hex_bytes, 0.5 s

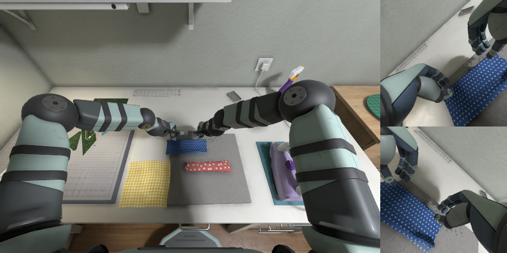R 44 629 427, -20 97 -10, -1 10 99, 11, tips 13 29 103, 18 52 105, 3 54 105, -11 54 102. L -72 628 425, 22 97 -11, -2 -11 -99, 15, tips 13 -26 104, 17 -54 105, 3 -54 105, -10 -55 102. Base. Head 0 52. Camera 817, 0 79 61, 100 0 0

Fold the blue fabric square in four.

7EB6EA86B8B97FF800B458028067FB8018077FC7FF8017FB8027FF8017ED91586A74C801800AB68057FC7FA8017FF7FC7FF7FA8017FF7FE801800800800800800
